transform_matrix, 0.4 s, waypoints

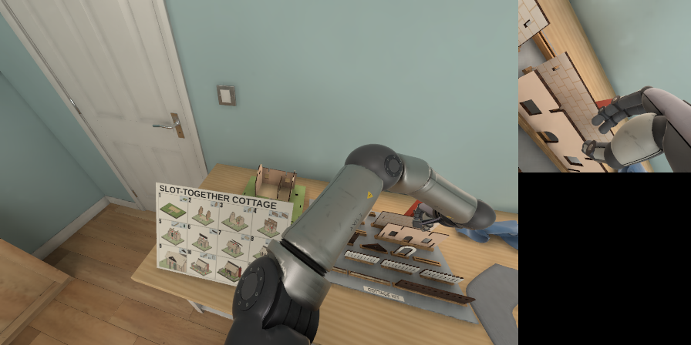R -357 -540 133, -25 0 -97, 0 -100 0, 18, tips 12 24 105, 20 54 105, 5 54 105, -9 34 56. Base. Head -75 40. Camera 71 -85 631, 21 -74 -64, -96 -27 0
matrix: 0.969 -0.001 -0.248 -0.357 -0.001 -1.000 -0.002 -0.540 -0.248 0.002 -0.969 0.133; gripper: 0.018; thumb: 0.012 0.024 0.105; index: 0.020 0.054 0.105; middle: 0.005 0.054 0.105; ring: -0.009 0.034 0.056
base: 0.000 0.000 0.000
head: -1.301 0.698

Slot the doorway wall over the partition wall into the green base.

matrix: 0.969 -0.001 -0.248 -0.357 -0.001 -1.000 -0.001 -0.539 -0.248 0.001 -0.969 0.104; gripper: 0.008; thumb: 0.012 0.029 0.105; index: 0.020 0.051 0.105; middle: 0.005 0.050 0.105
head: -1.299 0.699
